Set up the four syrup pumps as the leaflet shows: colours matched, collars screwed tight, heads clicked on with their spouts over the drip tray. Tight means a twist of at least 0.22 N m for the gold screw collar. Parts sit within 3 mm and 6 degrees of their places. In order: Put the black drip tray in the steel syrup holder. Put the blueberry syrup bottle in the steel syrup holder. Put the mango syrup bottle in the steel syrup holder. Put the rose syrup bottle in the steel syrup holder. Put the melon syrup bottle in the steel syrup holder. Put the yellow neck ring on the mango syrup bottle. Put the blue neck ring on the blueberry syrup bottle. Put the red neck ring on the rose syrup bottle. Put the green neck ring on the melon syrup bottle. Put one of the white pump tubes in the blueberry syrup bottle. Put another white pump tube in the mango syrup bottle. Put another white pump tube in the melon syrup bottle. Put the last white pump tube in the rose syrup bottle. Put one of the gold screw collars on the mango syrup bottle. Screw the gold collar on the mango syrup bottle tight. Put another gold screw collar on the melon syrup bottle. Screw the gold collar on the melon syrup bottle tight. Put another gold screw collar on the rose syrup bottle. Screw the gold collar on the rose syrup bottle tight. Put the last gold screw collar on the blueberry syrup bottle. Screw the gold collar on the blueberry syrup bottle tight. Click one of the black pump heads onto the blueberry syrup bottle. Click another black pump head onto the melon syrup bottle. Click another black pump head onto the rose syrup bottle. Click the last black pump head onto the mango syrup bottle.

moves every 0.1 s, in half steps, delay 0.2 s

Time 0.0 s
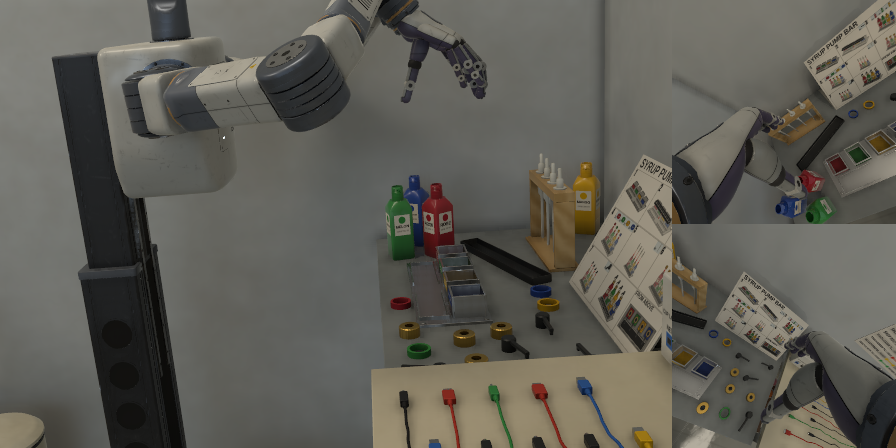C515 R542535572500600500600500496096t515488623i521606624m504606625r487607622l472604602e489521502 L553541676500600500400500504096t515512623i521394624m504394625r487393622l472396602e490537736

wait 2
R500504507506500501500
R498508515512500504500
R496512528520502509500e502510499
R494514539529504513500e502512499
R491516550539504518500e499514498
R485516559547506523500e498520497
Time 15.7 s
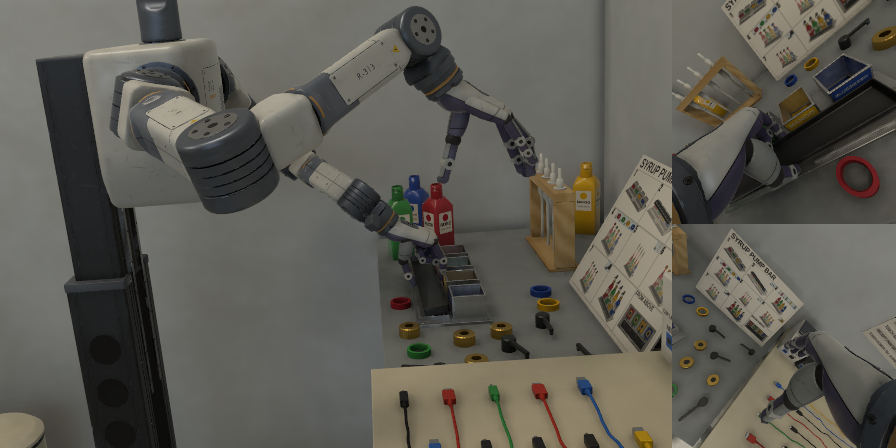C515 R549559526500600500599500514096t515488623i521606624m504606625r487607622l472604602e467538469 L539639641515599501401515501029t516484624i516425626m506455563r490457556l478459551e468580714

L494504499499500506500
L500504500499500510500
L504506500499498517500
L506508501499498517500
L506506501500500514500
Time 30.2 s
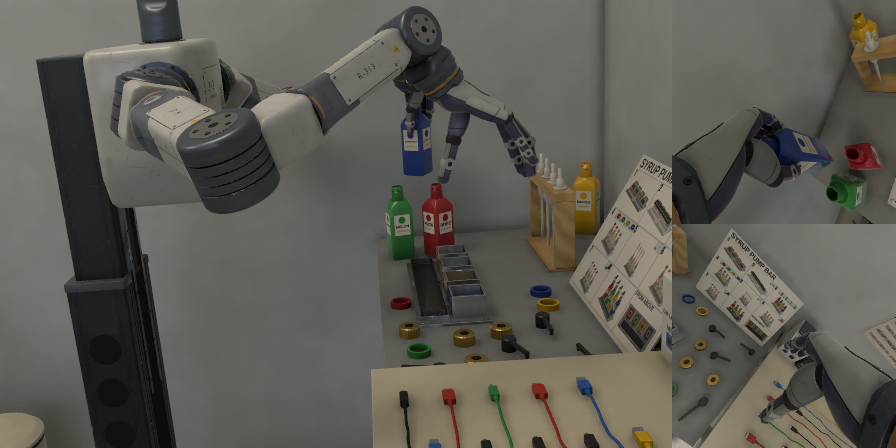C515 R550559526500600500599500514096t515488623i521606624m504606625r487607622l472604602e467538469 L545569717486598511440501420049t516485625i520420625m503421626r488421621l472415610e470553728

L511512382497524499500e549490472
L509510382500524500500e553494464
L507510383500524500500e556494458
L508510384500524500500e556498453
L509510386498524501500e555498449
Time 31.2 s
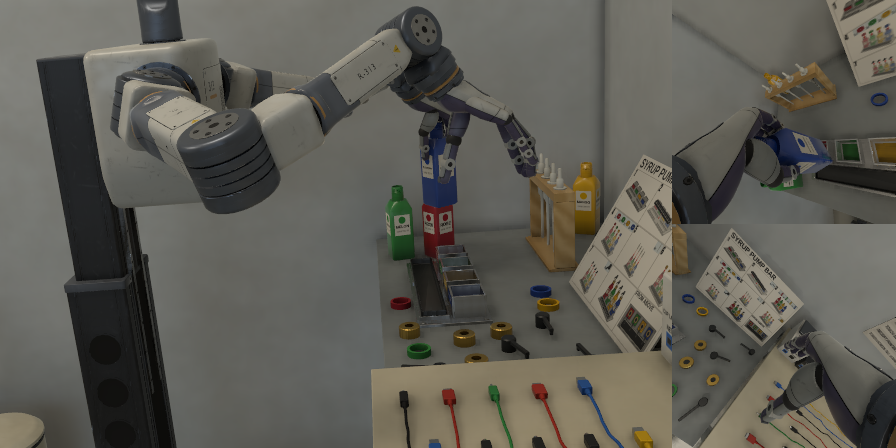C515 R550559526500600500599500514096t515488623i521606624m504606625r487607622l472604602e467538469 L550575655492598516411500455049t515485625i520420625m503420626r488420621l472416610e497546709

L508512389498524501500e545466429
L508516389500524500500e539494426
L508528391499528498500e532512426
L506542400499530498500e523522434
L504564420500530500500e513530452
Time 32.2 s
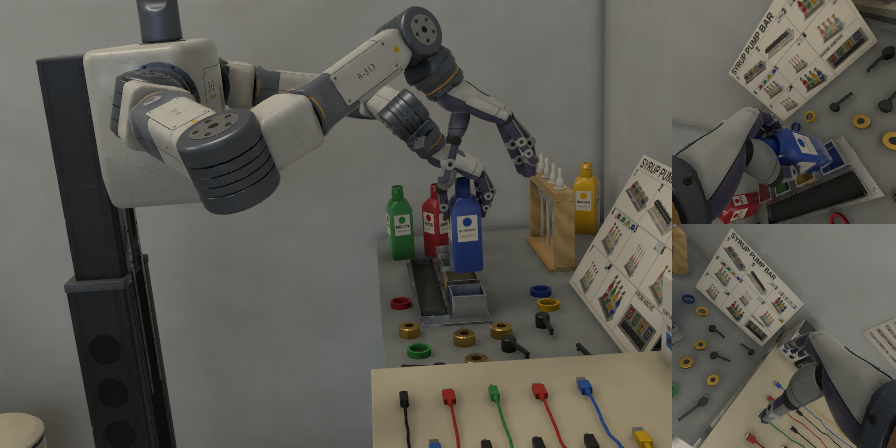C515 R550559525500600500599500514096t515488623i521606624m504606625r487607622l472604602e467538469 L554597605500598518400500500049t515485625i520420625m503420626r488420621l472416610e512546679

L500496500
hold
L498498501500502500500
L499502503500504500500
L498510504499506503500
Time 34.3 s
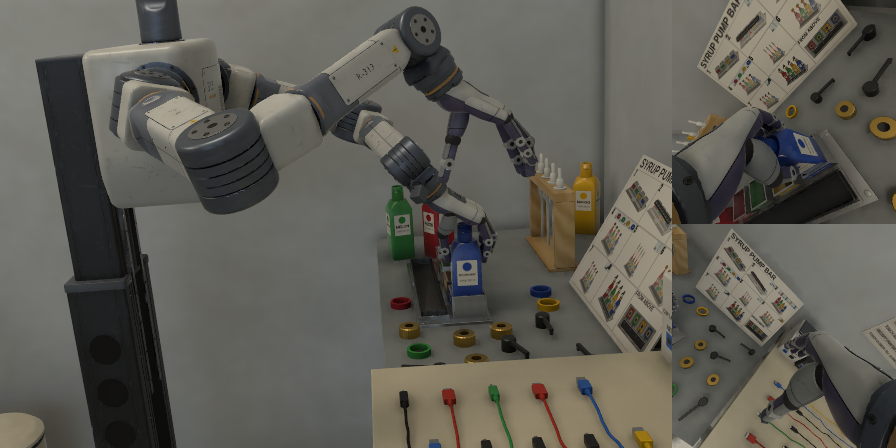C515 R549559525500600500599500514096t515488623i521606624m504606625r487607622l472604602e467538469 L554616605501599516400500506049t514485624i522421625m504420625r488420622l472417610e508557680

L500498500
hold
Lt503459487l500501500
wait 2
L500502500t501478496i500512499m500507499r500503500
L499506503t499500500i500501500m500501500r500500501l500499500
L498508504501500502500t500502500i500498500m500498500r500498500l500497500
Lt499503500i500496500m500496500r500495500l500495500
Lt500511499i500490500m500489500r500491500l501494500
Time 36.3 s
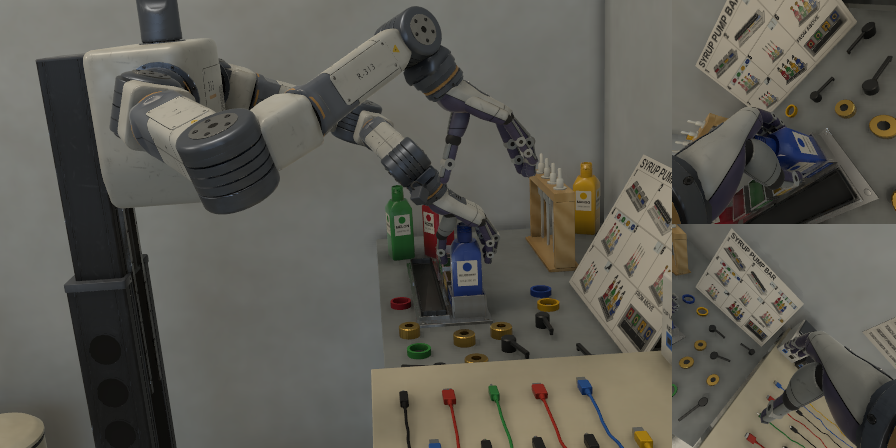C515 R549559525500600500599500514096t515488623i521606624m504606625r487607622l472604602e467538469 L554617606500599517400499507067t515494624i521412626m504412626r487412621l474413610e508557680

L500406500e513452506
L500406519498500501500e506452525
L501420551496500500500e492456555
L501442582494500501500
L501458600491500501500
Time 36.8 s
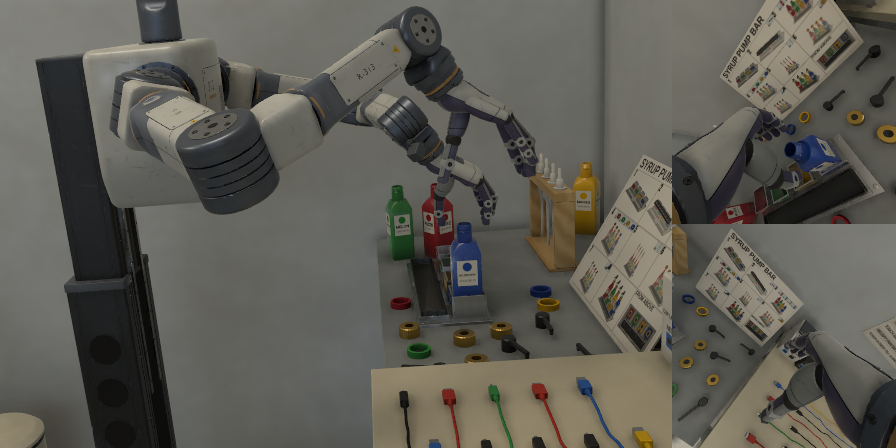C515 R549559525500600500599500514096t515488623i521606624m504606625r487607622l472604602e467538469 L554598607501599516400499507067t515494624i521412626m504412626r487412621l474413610e510549683

L501470608491500501500
L502476609491500501500
L501478608491500501500e432478592
L501478608493500500500
L500478606494500501500
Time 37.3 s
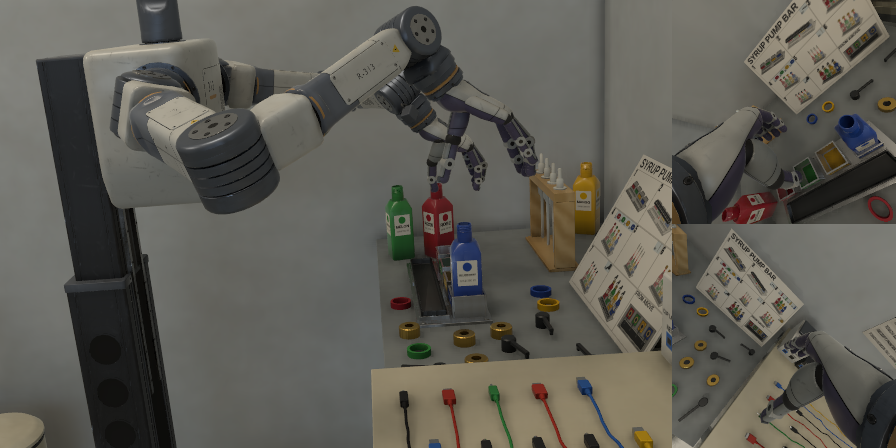C515 R549559526500600500599500514096t515488623i521606624m504606625r487607622l472604602e467538469 L554587635500600508400500507067t515494624i521412626m504412626r487412621l474413610e499543707

L501478608492500503500
L502480598493500500500
L502484579494500499500
L501490551
L500496523498500501500
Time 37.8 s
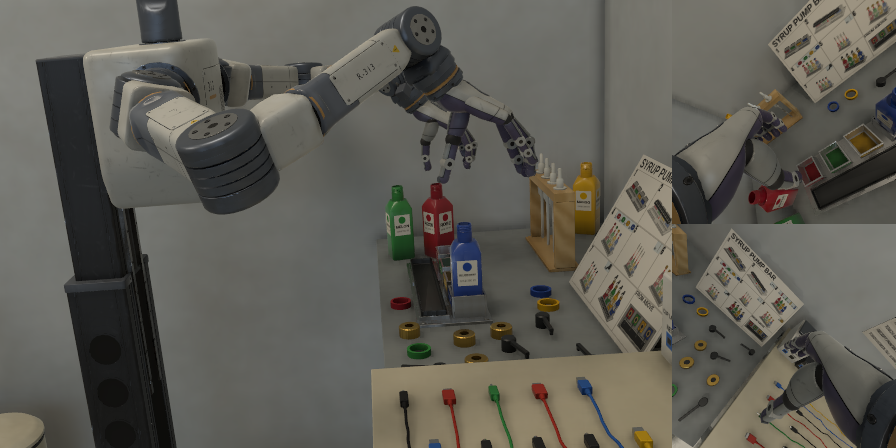C515 R549559526500600500599500514096t515488623i521606624m504606625r487607622l472604602e467538469 L554582659500600502400500507067t515494624i521412626m504412626r487412621l474413610e479538726

hold
hold
hold
hold
hold
Le502512496
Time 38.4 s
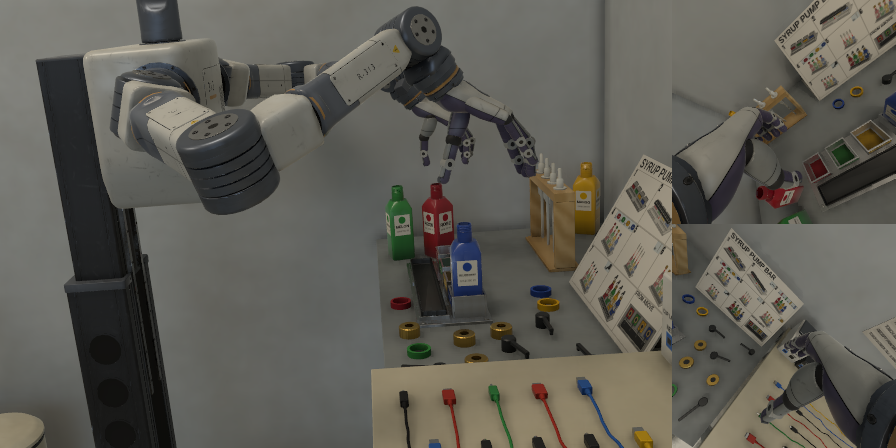C515 R549559525500600500599500514096t515488623i521606624m504606625r487607622l472604602e467538469 L555580666500600500400500507067t515494624i521412626m504412626r487412621l474413610e474537730

Le500532496
Le500542493
Le499548491
Le502552485
Le503556482
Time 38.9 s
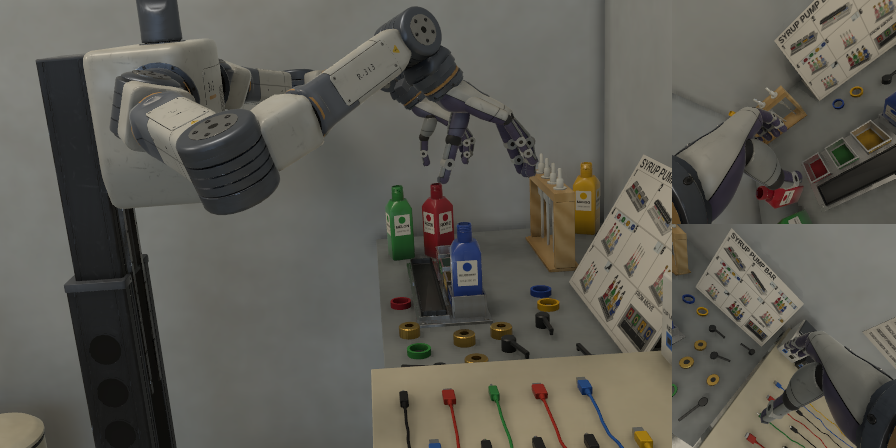C515 R549559525500600500599500514096t515488623i521606624m504606625r487607622l472604602e467538469 L555580666500600500400500507067t515494624i521412626m504412626r487412621l474413610e474542729

Le503556479
Le503560475
L502500499e504560472
Le505562466
Le507564458
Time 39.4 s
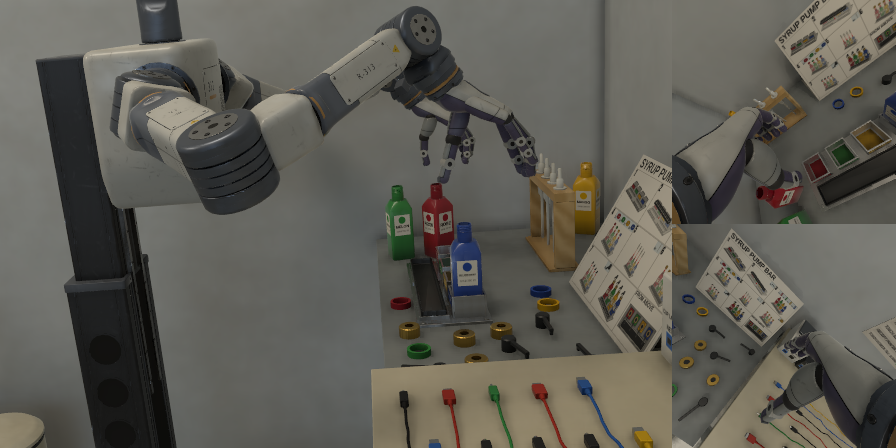C515 R549559525500600500599500514096t515488623i521606624m504606625r487607622l472604602e467538469 L555580666500600500400500507067t515494624i521412626m504412626r487412621l474413610e475557724

Le505564455
Le506562449
Le506542464
hold
hold
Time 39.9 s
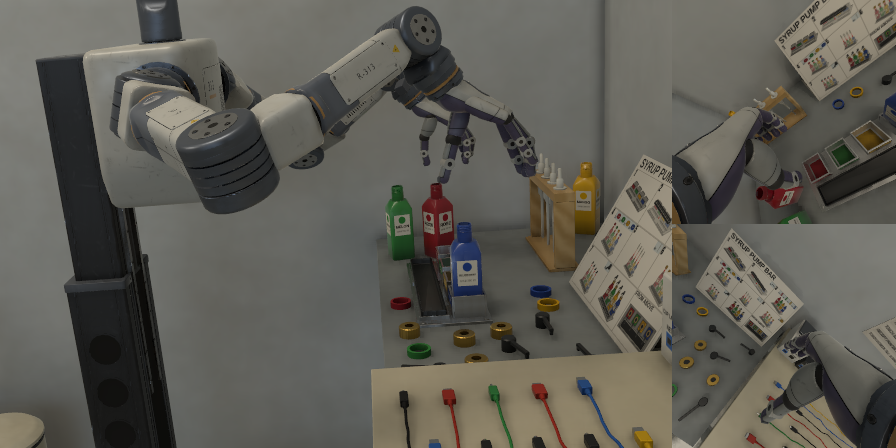C515 R549559526500600500599500514096t515488623i521606624m504606625r487607622l472604602e467538469 L555580665500600500400500507067t515494624i521412626m504412626r487412621l474413610e476573714

hold
B500501497
B500505490
B500511479
B500518467
B499524456
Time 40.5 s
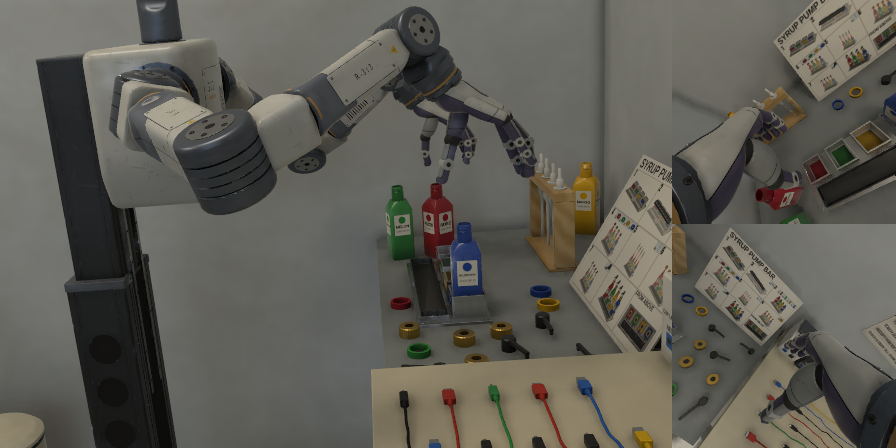C515 R549559525500600500599500513096t515488623i521606624m504606625r487607622l472604602e465538469 L555580665500600500400500508067t515494624i521412626m504412626r487412621l474413610e477576712

B498528447
B497533439
L498500501 B495536434
B493540427
B490541424
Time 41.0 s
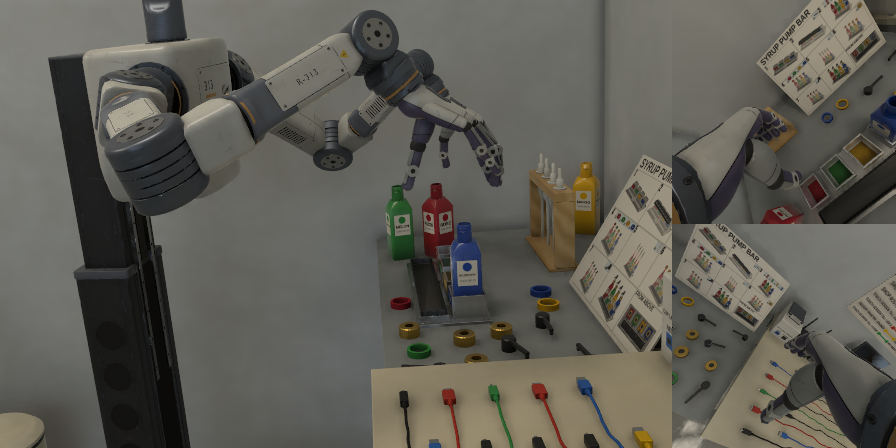C515 R534559516500600500600500495096t515488623i521606624m504606625r487607622l472604602e442538475 L565580652500600501403499525067t515494624i521412626m504412626r487412621l474413610e496576712

B487542422
B485541422
B483539423
B481536426
B481532431
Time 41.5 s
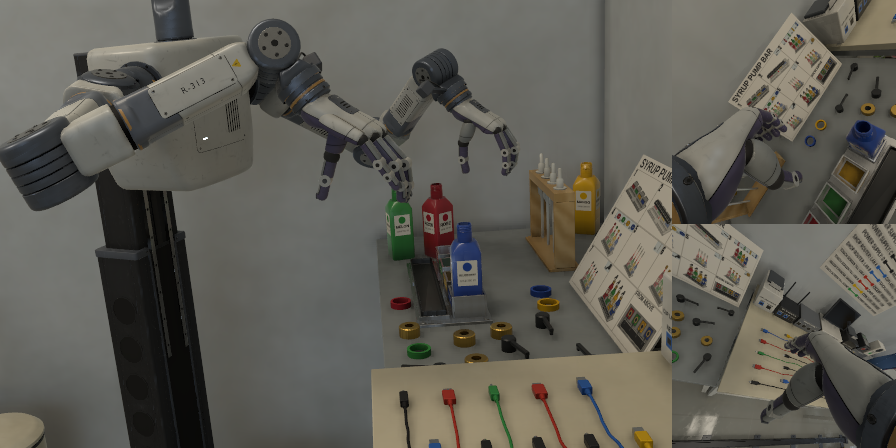C515 R505559509500600500595500470096t515488623i521606624m504606625r487607622l472604602e402538496 L570580633500600501413499549067t515494624i521412626m504412626r487412621l474413610e521576708

B482527439
B482523445
B485519454
B488514465
B491509476
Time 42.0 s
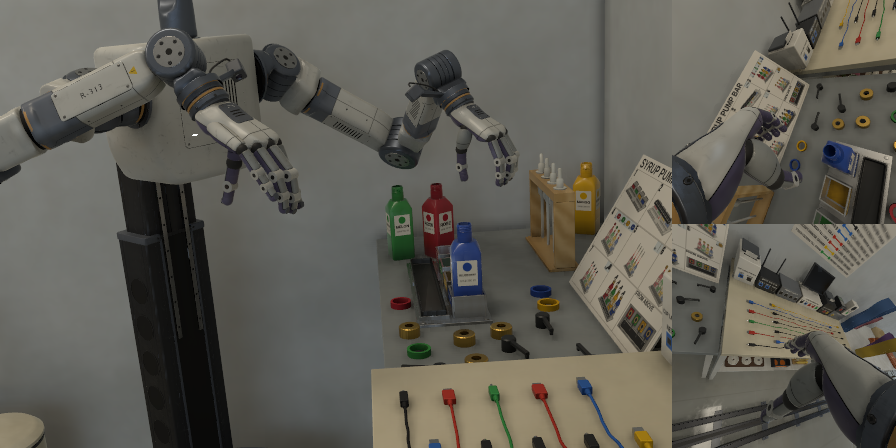C515 R467559510500600500583500445096t515488623i521606624m504606625r487607622l472604602e368538523 L564580612500600501430499571067t515494624i521412626m504412626r487412621l474413610e535576698

B495505487
hold
hold
hold
hold
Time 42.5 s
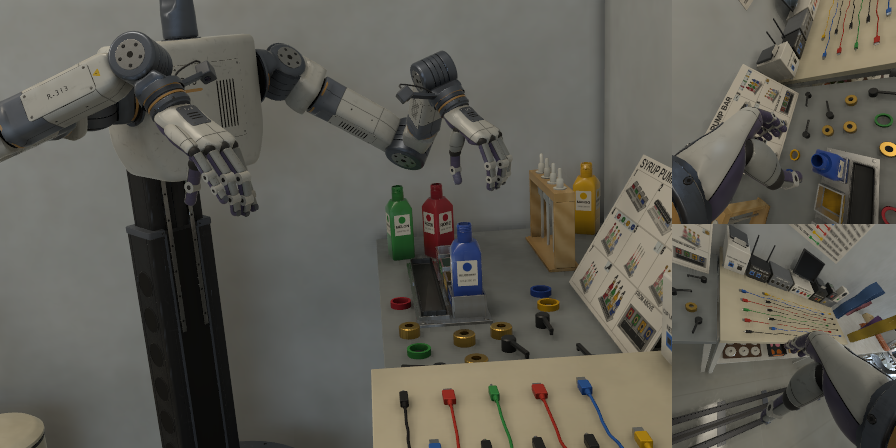C515 R455559513500600500579500438096t515488623i521606624m504606625r487607622l472604602e358538533 L560580606500600501436500577067t515494624i521412626m504412626r487412621l474413610e539576695

hold
hold
Lt500502500i500498500r500501500
Lt500508500i501492500m501495500r500516496l500504501
Lt500514500i502487500m501488500r501541478l503530497
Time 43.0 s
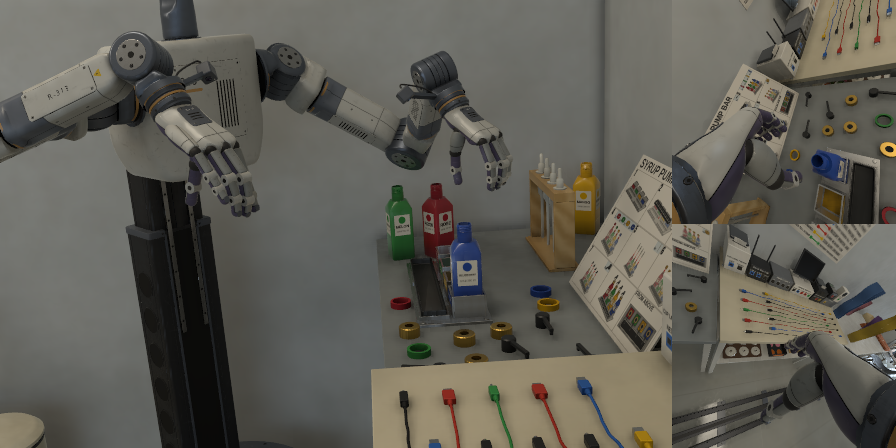C515 R456559513500600500579500438096t515488623i521606624m504606625r487607622l472604602e358538533 L560580606500600500436500577067t515494624i521412626m504412626r487412621l474413610e539576695

Lt500515499i502488499m502484500r502544459l506548475
Lt500511498i501491498m502487499r503530455l505540453
Lr502510469l501516456
Ll500500476
Lm500499500l500497493
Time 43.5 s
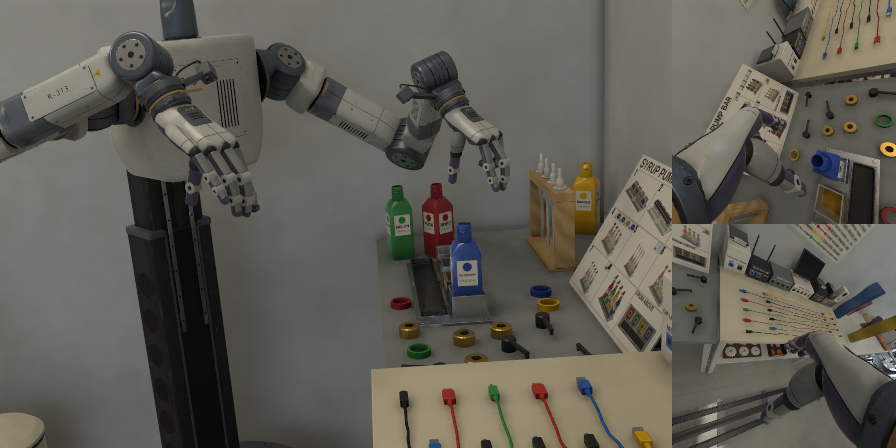C515 R456559512500600500579500438096t515488623i521606624m504606625r487607622l472604602e358538533 L560580606500600500436500577096t515509624i523398626m505398626r489456591l478455597e539576695

Lr500499496l501499496
Le496508493
Lr500500498e487522482
Lr500500499e479532473
hold
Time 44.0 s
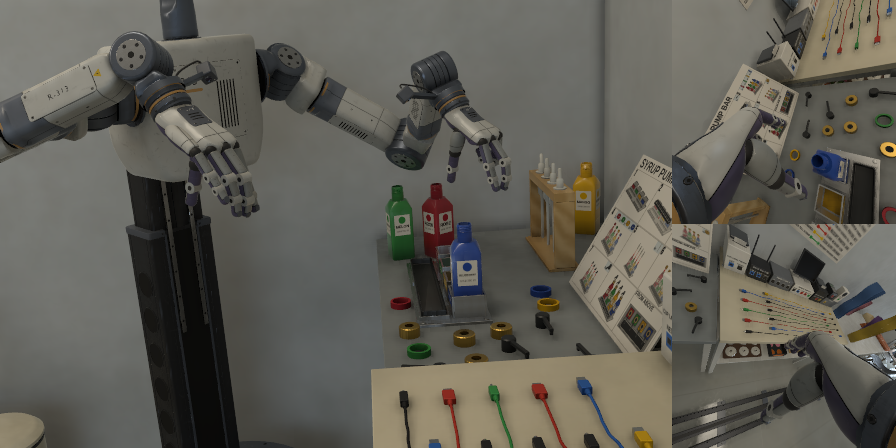C515 R456559512500600500579500438096t515488623i521606624m504606625r487607622l472604602e358538533 L560580606500600500436500577096t515513623i523398626m507393625r490460568l479461561e538576694

Le491510489
hold
hold
hold
hold
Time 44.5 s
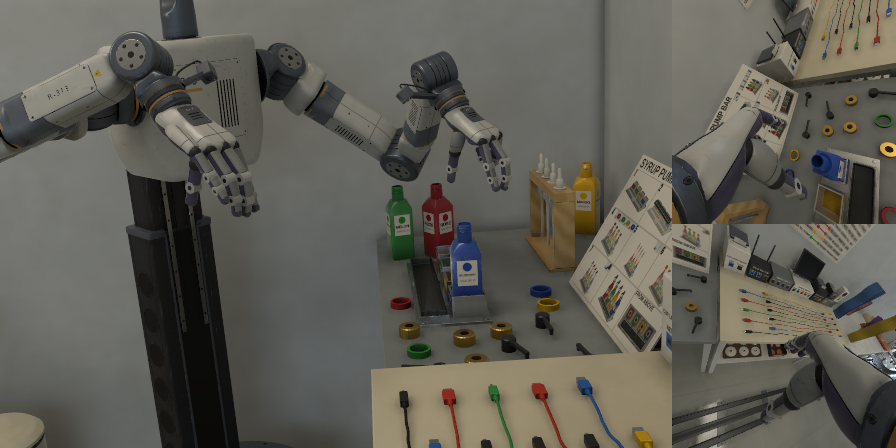C515 R456559512500600500579500438096t515488623i521606624m504606625r487607622l472604602e358538533 L560580606500600500436500577096t515513623i523398626m506393625r490460566l479461560e535581690

L524500520500494500500t500486502i501506500m500509500
L550500542500488500500t500482502i501510500m500513500
L571502562499482498500m500512500
L581502570499480498500t500489500i500509499m500512500
L586502574500478500500t500496500i500510500m500512501
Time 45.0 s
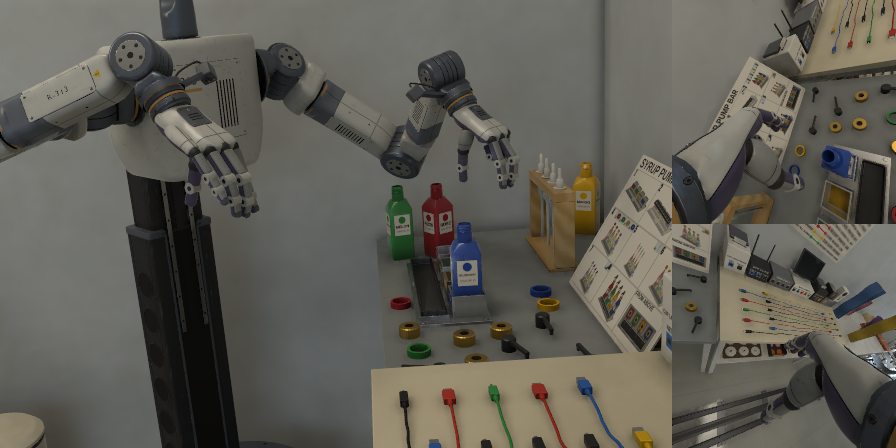C515 R456559512500600500579500438096t515488623i521606624m504606625r487607622l472604602e358538533 L567580612500600500431500573079t515499625i524406626m506403625r490460566l479461560e535580694

L588502573500478500500t500494500i500504500m500511500
L589502574501478497500i500505500m500505500
L587502575501478497500m500502500
L587502575499478498500i500502500m500502500
L587502575500478500500t501487499i499507500m500508499r500500498l500500498
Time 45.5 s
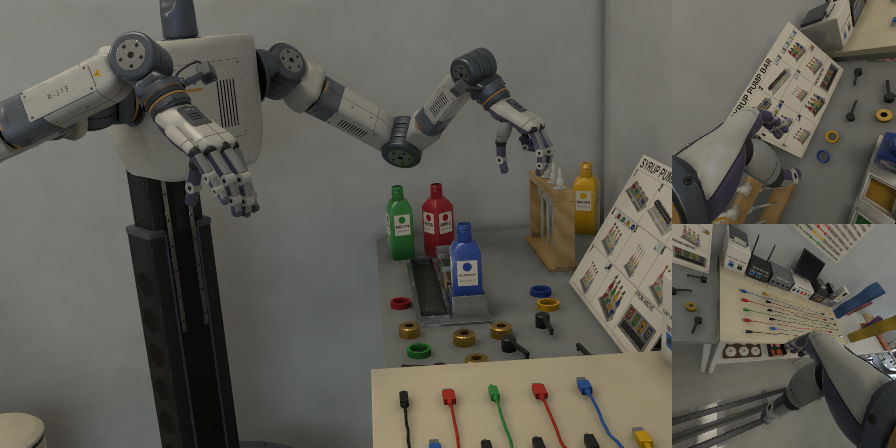C515 R456559512500600500579500438096t515488623i521606624m504606625r487607622l472604602e358538533 L590581631501600500419500558058t515489625i524416626m506417625r490460566l479461560e536576706

L586502578502478499500t500496500i500503500m500503500r500500499l500501500
L579502578501478497500t500502500i500500499m500498500r500500501
L573502584501478497500i500497500r500500501l500500501
L572502589501478497500
L568500594499478498500
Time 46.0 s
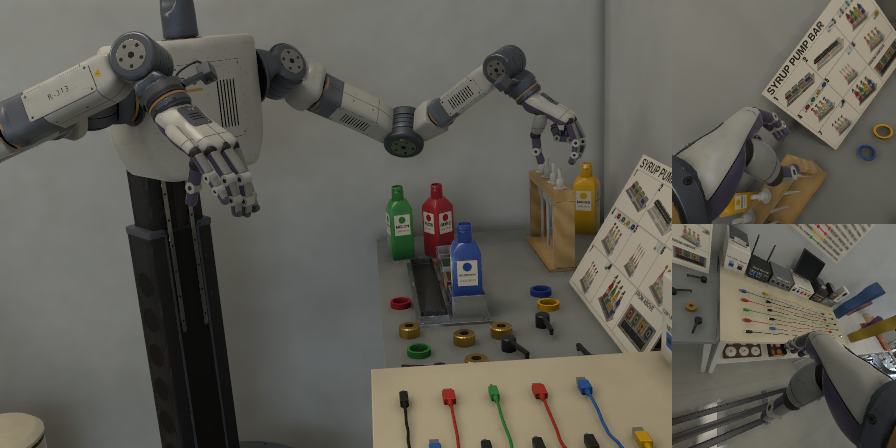C515 R456559512500600500579500438096t515488623i521606624m504606625r487607622l472604602e358538533 L612582651501600500409501541050t515485625i524420625m506420625r490460566l479461559e537571713

L560502597499476498500
L555502600501476497500
L552502602501478497500
L548502604502478499500
L547502605502478499500
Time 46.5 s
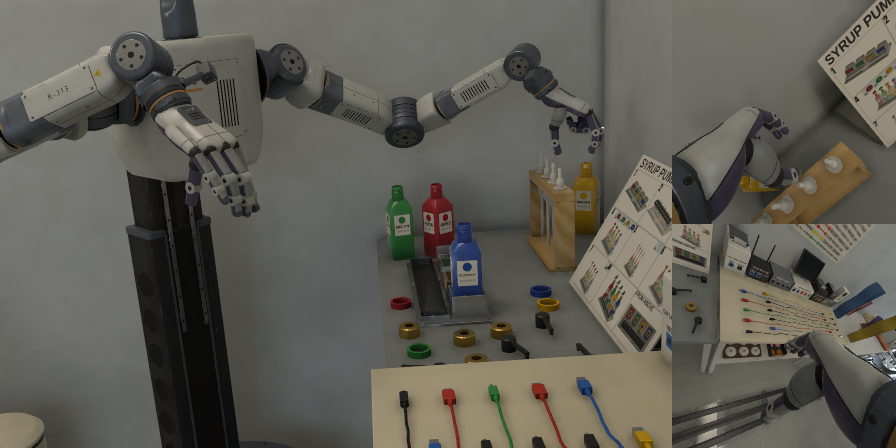C515 R456559512500600500579500438096t515488623i521606624m504606625r487607622l472604602e358538533 L628582677502600500402502521055t515488625i523418626m506418625r490460566l479461560e537566719

L547502605499478498500
L546502604499478498500
L545504606502476499500
L546508604502476499500
L544522597501474497500
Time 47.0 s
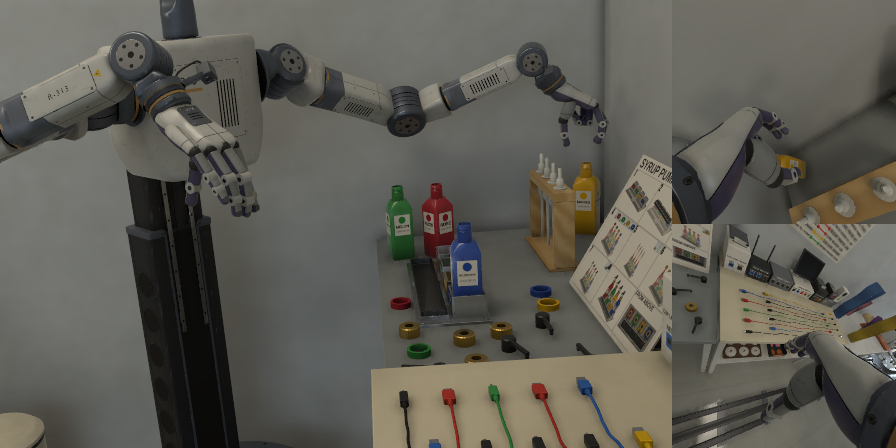C515 R456559512500600500579500438096t515488623i521606624m504606625r487607622l472604602e358538533 L641583704502600500400502501055t515489625i523418626m506418625r490460566l479461560e538560723

L540536591501474497500
L527548563502478499500
L516552533502484499500
L506536510
L503514501
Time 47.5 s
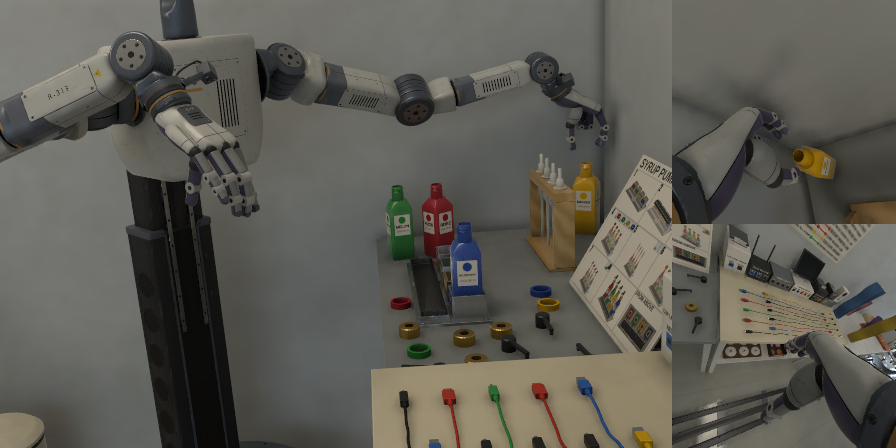C515 R456559513500600500579500438096t515488623i521606624m504606625r487607622l472604602e358538533 L650590726503600500402503481055t515489625i523418626m506418625r490460566l479461560e543553720

hold
hold
L497516499502496499500t500493500i500506500m500506500
L494532499502494499500t500487500i500512500m500512500
L496544498500496500500i500512500m500512500
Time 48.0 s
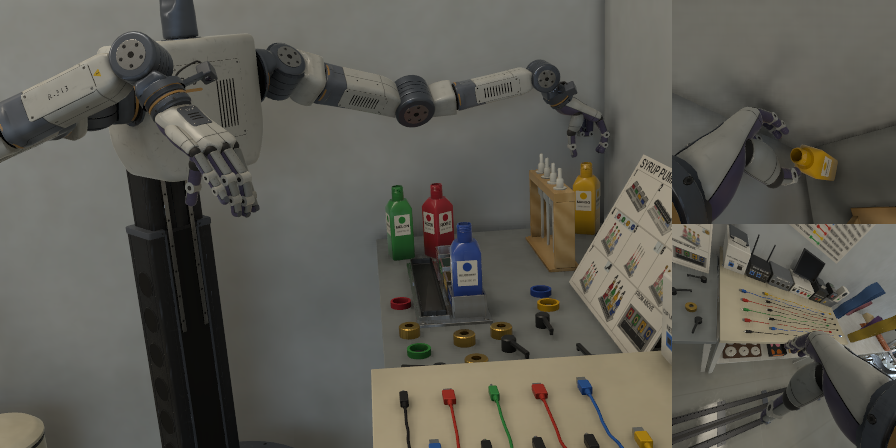C515 R456559512500600500579500438096t515488623i521606624m504606625r487607622l472604602e358538533 L650594727503600501403503478055t515488625i523418626m506418625r490460566l479461560e543554719

L499544498t500489500i500513500m500512500
L499538498t500489500i500513500m500512500
L500526500t500489500i500512500m500512500
L500512500t500499499i500502499m500501499
Lt501492497i499503498m500502498r500500499l500500499
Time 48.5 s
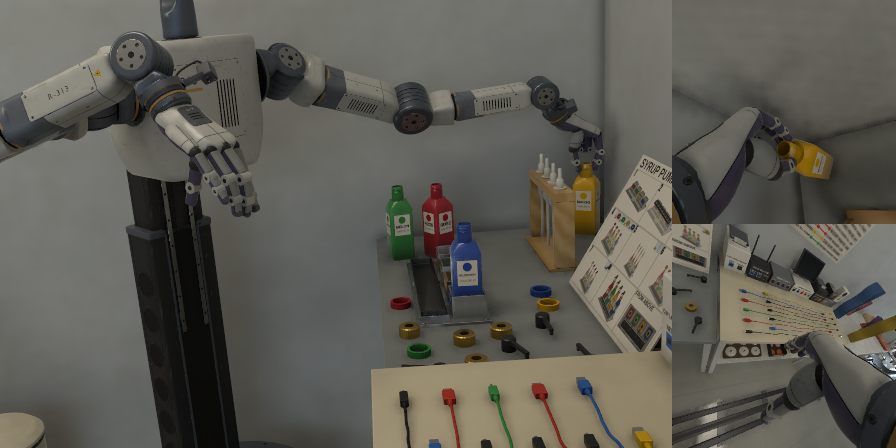C515 R456559512500600500579500438096t515488623i521606624m504606625r487607622l472604602e358538533 L650604727503600501403504476022t515473625i524436626m506435626r490460566l479461560e542558718

Lt502485495i498506497m500504497r500500497l500500497
L500506500t502482494i498509497m499508497l501500497
Lr500500497
Lt502483495i499510497r500500497l501499498
Lm500508497l501500498
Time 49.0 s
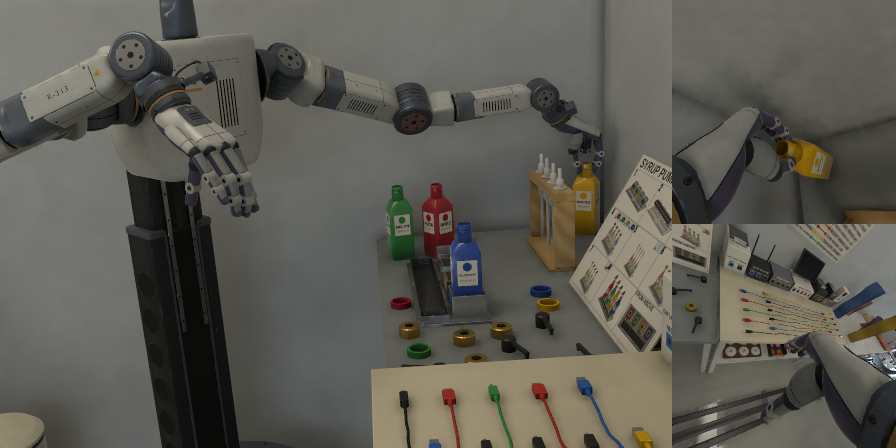C515 R456559512500600500579500438096t515488623i521606624m504606625r487607622l472604602e358538533 L650605727504600501403504476021t515472624i524436625m506436625r490460563l479461557e542558718

Lr500500497l500500498
Lr500500497l500500498
hold
L500502500r500499498l500499498
L500490500
L500476500
L500458500r499499498l500499499
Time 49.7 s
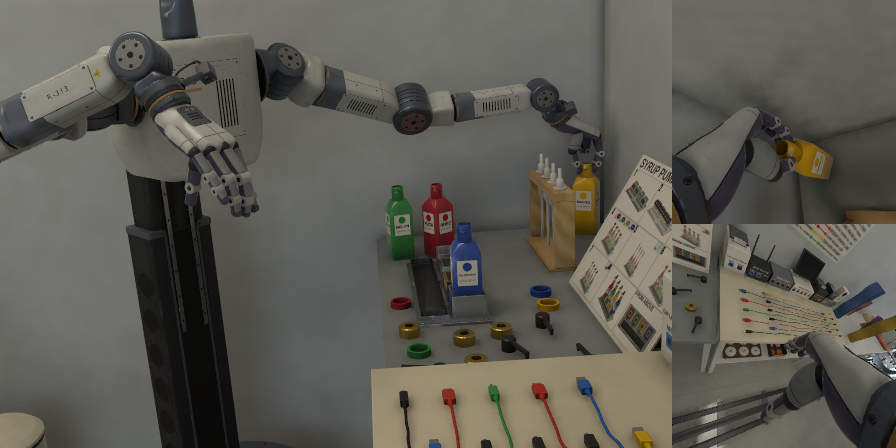C515 R456559512500600500579500438096t515488623i521606624m504606625r487607622l472604602e358538533 L650605727504600501403504476020t515472624i524437625m506436625r491460558l479460553e542559718

L500442500
L498428501
L497422499r500498499l500499499
L499422498
L500422500
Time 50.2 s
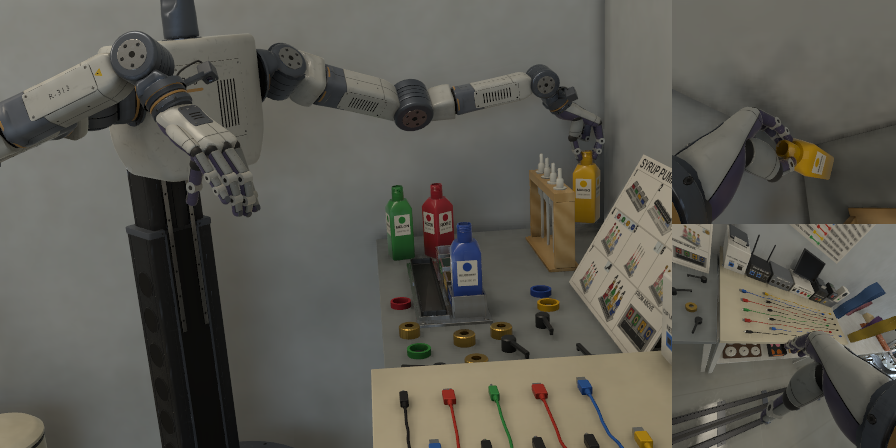C515 R456559513500600500579500438096t515488623i521606624m504606625r487607622l472604602e358538533 L650595727503600501403504476020t515472624i524437625m506436625r490459556l478459552e542556720

L498420501
L497420499
L497418499
L497420499
L497420499
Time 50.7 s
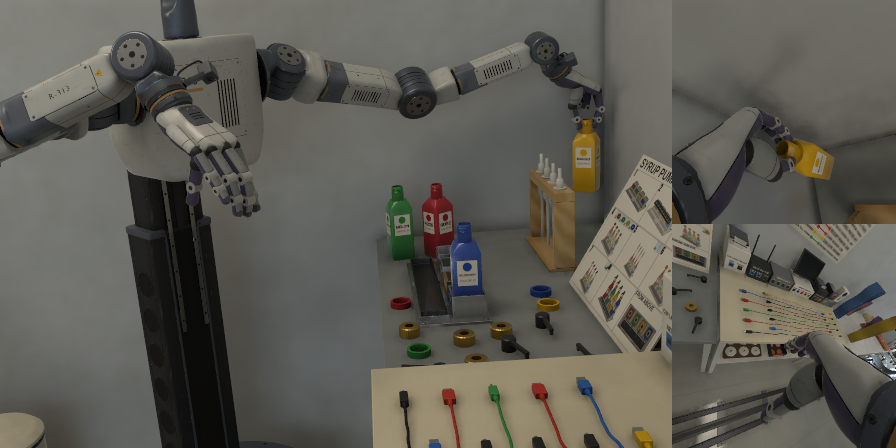C515 R456559513500600500579500438096t515488623i521606624m504606625r487607622l472604602e358538533 L650576727503600501403504475020t515472624i524437625m506436625r490457556l478458551e544548720

L496420498
L493422493
L487424487
L477428479
L470434471500504500500
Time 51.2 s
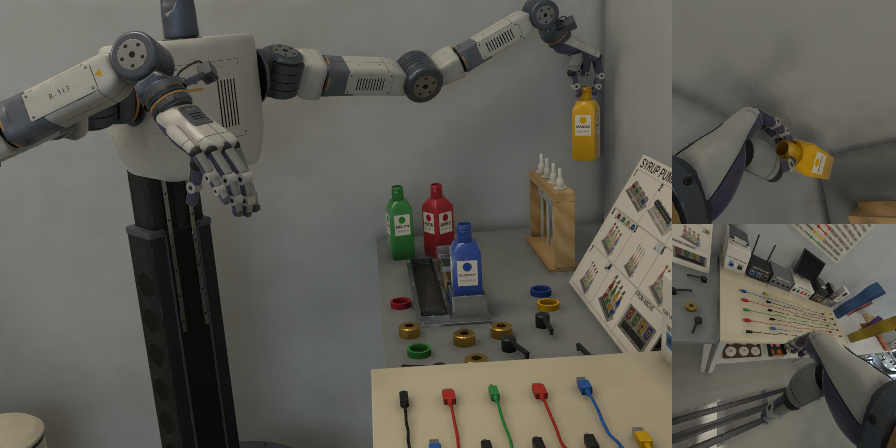C515 R456559513500600500579500438096t515488623i521606624m504606625r487607622l472604602e358538533 L649558726503600501403504475020t515472624i524437625m506436625r490457556l478458551e547539717

L463446464500518500500
L458458460500532500500
L453468454500538500500
L449478449498538501500
L447486446498534501500e484522527
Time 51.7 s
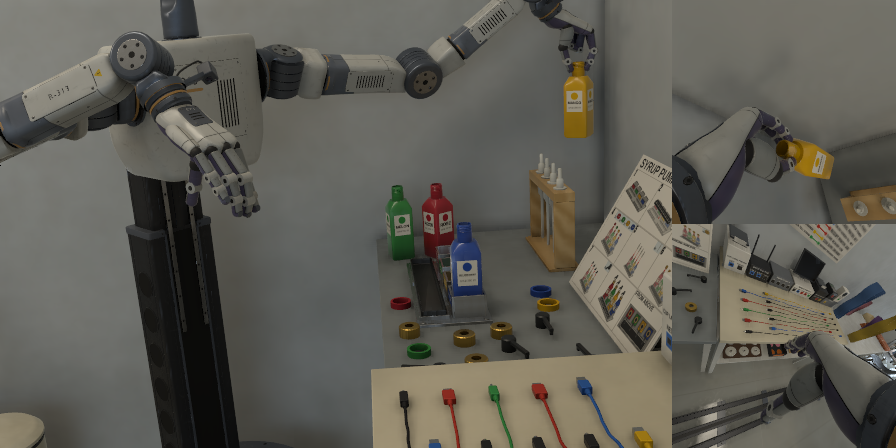C515 R456559512500600500579500438096t515488623i521606624m504606625r487607622l472604602e358538533 L642541718504600501401504487020t515472624i524437625m506436625r490457556l478458551e547538719

L447492446498532501500e484522524
L445496445498532501500e489528512
L445496445498532501500e490530504
L445498445498532501500
L445498445498532501500
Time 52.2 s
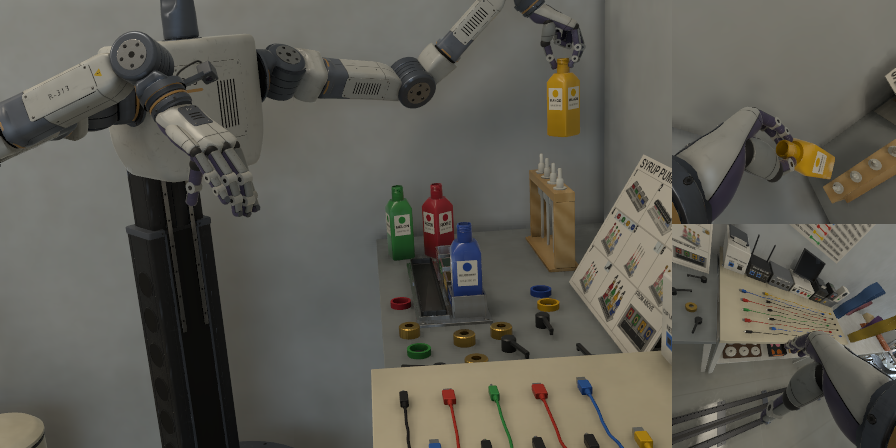C515 R456559512500600500579500438096t515488623i521606624m504606625r487607622l472604602e358538533 L629538705504600500402504517020t515472624i524437625m506436625r490457556l478458551e543544725

L447498446498532501500
L446498444499532503500
L446496447501530502500e493510507
L446498447500530500500e487500525
L446496447498532501500i497510497e485490533
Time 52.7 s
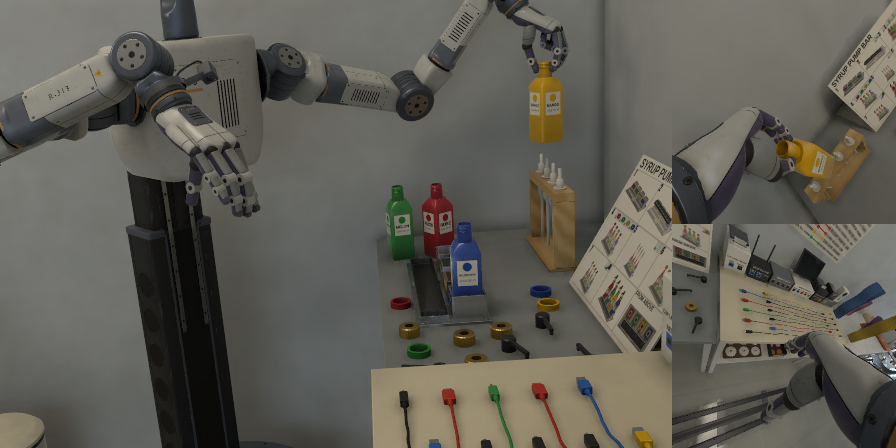C515 R456559512500600500579500438096t515488623i521606624m504606625r487607622l472604602e358538533 L615538691504600499410504544020t515472624i524437625m506436625r490457556l478458551e542552723

L446496447498532501500e489486528
L447496446498532501500e493492516
L447498446498530501500e496492512
L446496444498530501500e495488515
L447496446498530501500e500488507
